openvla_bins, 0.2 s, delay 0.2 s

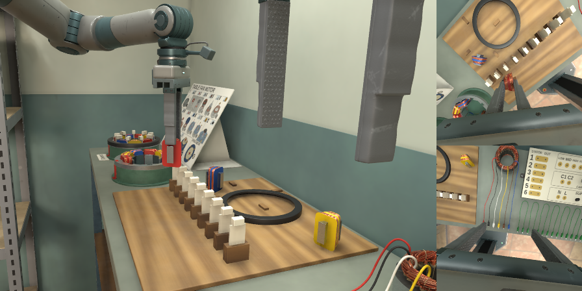R 78 -16 296, -3 98 21, 37 21 -91, 128. L -106 -17 836, -3 98 21, -19 20 -96, 24. Base. Camera 331, 3 -98 -21

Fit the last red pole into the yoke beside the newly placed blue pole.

128 128 128 128 128 128 255 117 121 162 130 71 114 0 128 128 128
